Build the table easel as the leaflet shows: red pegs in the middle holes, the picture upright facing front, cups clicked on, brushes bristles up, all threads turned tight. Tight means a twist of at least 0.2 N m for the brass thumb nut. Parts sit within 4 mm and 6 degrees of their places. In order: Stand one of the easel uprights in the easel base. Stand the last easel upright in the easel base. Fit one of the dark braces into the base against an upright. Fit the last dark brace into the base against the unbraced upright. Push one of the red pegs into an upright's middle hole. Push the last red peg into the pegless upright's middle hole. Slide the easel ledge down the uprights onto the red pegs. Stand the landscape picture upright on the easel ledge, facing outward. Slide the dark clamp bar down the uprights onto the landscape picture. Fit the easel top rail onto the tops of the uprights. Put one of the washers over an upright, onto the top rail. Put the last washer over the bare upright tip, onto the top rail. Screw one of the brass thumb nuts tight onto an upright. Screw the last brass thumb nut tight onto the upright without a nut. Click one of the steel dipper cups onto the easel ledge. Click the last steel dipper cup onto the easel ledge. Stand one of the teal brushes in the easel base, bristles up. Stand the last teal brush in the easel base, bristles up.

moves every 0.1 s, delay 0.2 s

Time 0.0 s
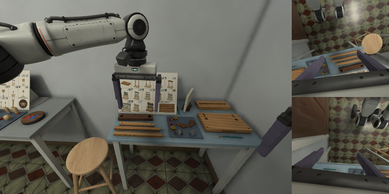C531 R605574292500600500401500514128e629500221 L498563334500600500401500514128e433507297 E508531

hold
R500498500 L500498500
R500493500e500493500 L500493500e500493500
R500487500e500486500 L500487500e500486500
R500481500e500481500 L500481500e500481500
R500477500e500479500 L500477500e501479500
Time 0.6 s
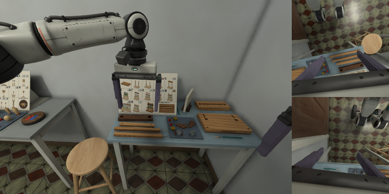C531 R605574292500600500401500514128e629501221 L498563334500600500401500514128e434508296 E508531

R500475500e499478500 L500475500e501478500
R500476500e499479499 L500476500e501479500
R500480500e500481500 L500480500e500480500
R500482500e500481500 L500482500e500480500
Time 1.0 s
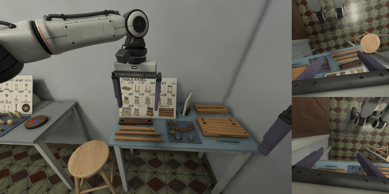C531 R605573292500600500401500514128e629500221 L498562334500600500401500514128e434508296 E508531

R500482500e500480500 L500482500e500481500
R500480500e500480500 L500481500e500481500
R500480500e500481500 L500481500e500481500
R500482500e500481500 L500481500e500481500
